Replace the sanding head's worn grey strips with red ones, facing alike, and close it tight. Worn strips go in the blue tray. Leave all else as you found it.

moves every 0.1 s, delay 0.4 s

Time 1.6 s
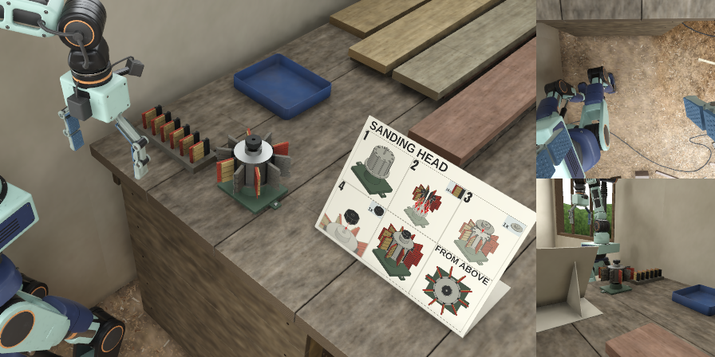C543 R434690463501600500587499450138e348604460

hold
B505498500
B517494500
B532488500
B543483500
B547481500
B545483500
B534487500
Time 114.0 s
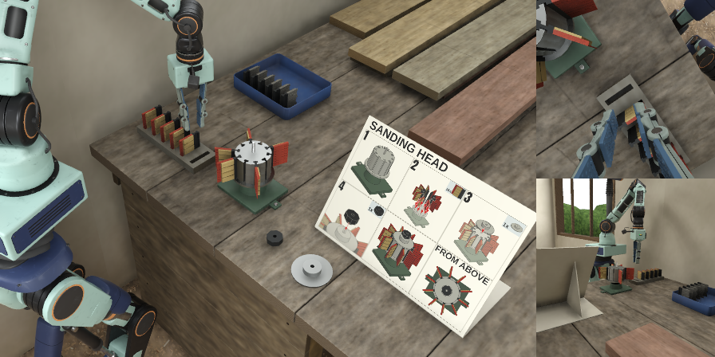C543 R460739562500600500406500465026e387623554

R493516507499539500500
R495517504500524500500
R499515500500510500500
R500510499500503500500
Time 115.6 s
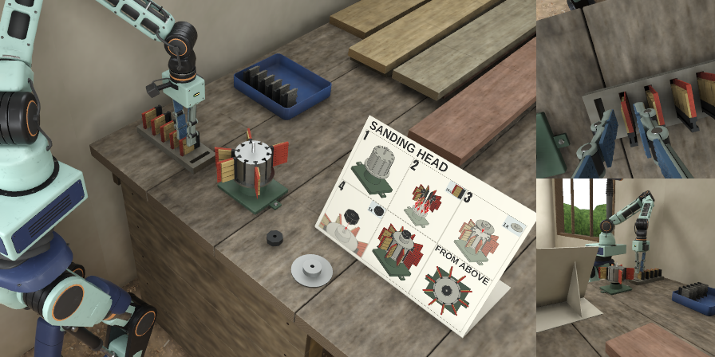C543 R455756568500600500428500569024e381641571

hold
R500493500e496499499
R500481500e492494496
R500464501
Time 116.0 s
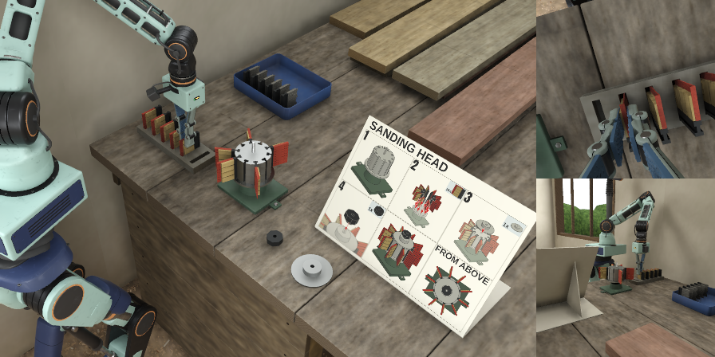C543 R455758568500600500427500569008e382641571

R501452501500498500500
R503451499500487500500
R506457497500474501500
R510469496500462501500
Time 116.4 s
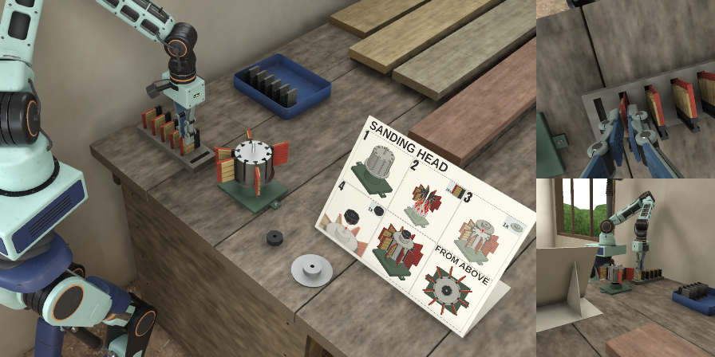C543 R455754568500600500428500569008e380640570

R512481494500454500500
R512489494500451500500e515484481
R512492494501450500500e516487482
R512494494501451500500
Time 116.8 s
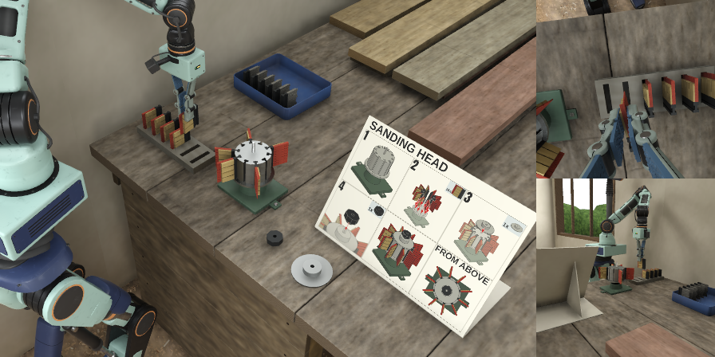C543 R456734568500600501416500553008e377629562

R512494493501451500500
R511494493501450500500
R511494494501449500500
R512494494501450500500
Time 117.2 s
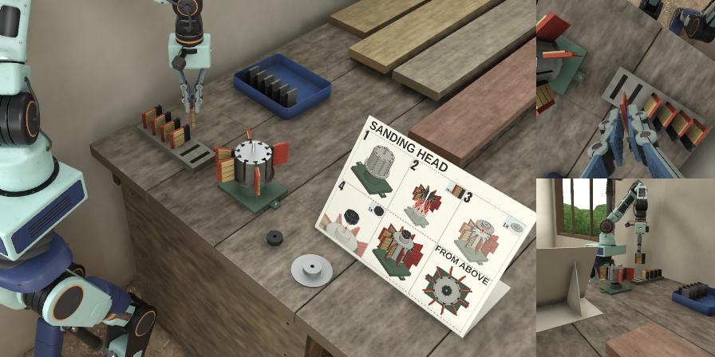C543 R461729565500600500401500485008e383622553

R512494494501451500500
R512494494501449500500e513494486
R511494494501450500500e511495488
R511494494501450500500e512496488
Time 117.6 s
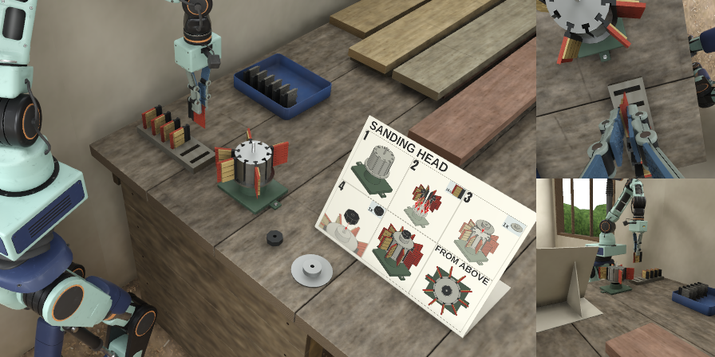C543 R466726562500600500438500421008e391617545

R512494493501450500500e512497487
R512494493501450500500e511498487
R511495494501450500500e511498488
R512494494501449500500e511498489
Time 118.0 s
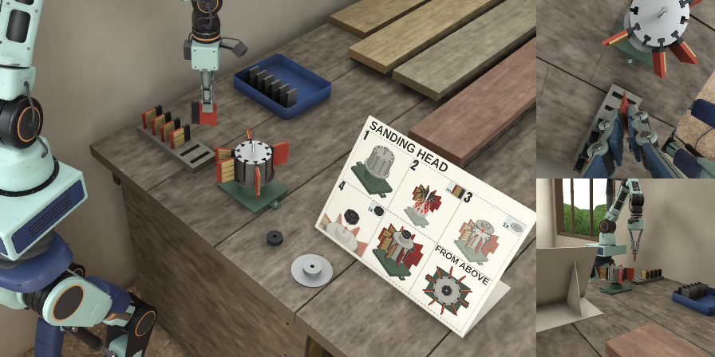C543 R471723559500600500508500400008e397615538

R512494494501450500500e510499490
R512494494502451500500e510499490
R511494494502450500500
R512494493501449499500
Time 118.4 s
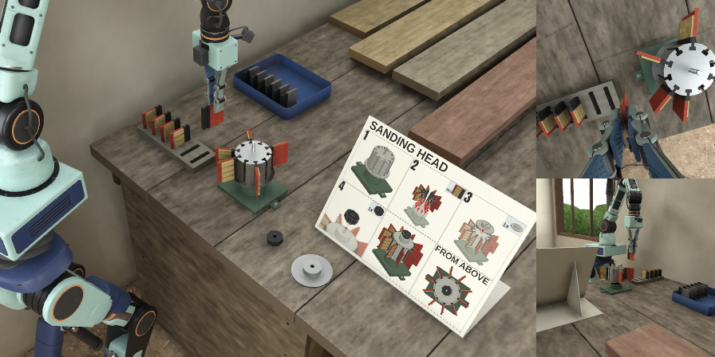C543 R476721557500600500574500433008e402614533

R512497493501451499500
R511503494501454499500
R509510495501459500500
R505514497501474500500
